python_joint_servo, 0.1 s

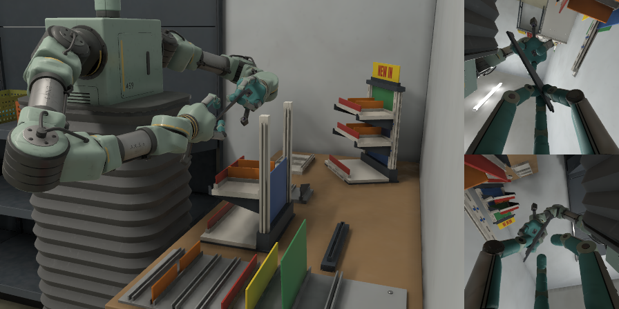R joints 48 56 -73 133 -40 20 46, 321 -8 1050, -1 100 0, -71 -1 71, 36, tips 0 -26 146, 22 13 147, -22 13 147. L joints 57 65 -73 128 -24 33 33, 358 69 1088, 0 -100 -1, 71 1 -71, 0, tips 0 9 146, 6 -4 146, -5 -4 146. Torso joints 381. Base. Camera 784 -1091 1260, -34 90 -25, 93 36 0
right.servo_j([0.834, 0.975, -1.272, 2.326, -0.697, 0.348, 0.795])
right.gripper.move(0.036)
right.move_thumb(0.000, -0.026, 0.146)
right.move_index(0.022, 0.013, 0.147)
right.move_middle(-0.022, 0.013, 0.147)
left.servo_j([0.993, 1.131, -1.280, 2.231, -0.426, 0.579, 0.569])
left.gripper.move(0.000)
left.move_thumb(0.000, 0.009, 0.146)
left.move_index(0.006, -0.004, 0.146)
left.move_middle(-0.005, -0.004, 0.146)
torso.move(0.381)
base.move(0.000, 0.000, 0.000)

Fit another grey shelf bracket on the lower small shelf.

right.servo_j([0.832, 0.976, -1.273, 2.329, -0.698, 0.345, 0.795])
right.move_index(0.023, 0.013, 0.146)
left.servo_j([0.993, 1.127, -1.281, 2.233, -0.428, 0.573, 0.571])
left.gripper.move(0.026)
left.move_thumb(0.000, -0.014, 0.132)
left.move_index(-0.020, 0.012, 0.123)
left.move_middle(0.022, 0.013, 0.123)
